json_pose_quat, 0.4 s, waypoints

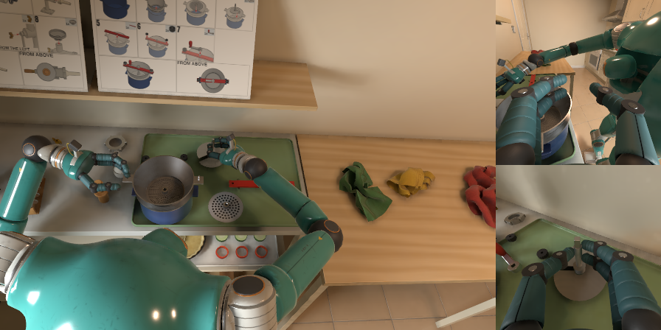R 624 -36 81, 59 70 -41, 76 -65 -1, 9, tips 0 -14 146, 12 12 147, -12 12 147. L 305 150 246, -11 -99 -7, -99 10 4, 34, tips 0 26 146, 12 -25 147, -12 -25 147. Base. Camera -162 -180 1033, 61 1 -79, 18 -98 13
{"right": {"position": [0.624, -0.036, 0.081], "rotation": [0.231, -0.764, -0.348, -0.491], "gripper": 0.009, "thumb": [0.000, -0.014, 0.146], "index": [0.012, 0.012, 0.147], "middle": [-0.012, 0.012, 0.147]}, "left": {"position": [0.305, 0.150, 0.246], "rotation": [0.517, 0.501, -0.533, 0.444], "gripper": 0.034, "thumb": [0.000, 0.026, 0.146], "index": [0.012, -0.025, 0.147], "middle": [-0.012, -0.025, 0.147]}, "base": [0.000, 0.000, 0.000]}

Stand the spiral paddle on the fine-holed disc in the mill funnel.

{"right": {"position": [0.622, -0.035, 0.106], "rotation": [0.233, -0.763, -0.351, -0.489], "gripper": 0.000, "thumb": [0.000, -0.002, 0.142], "index": [0.012, 0.004, 0.144], "middle": [-0.012, 0.006, 0.144]}, "left": {"gripper": 0.033}}
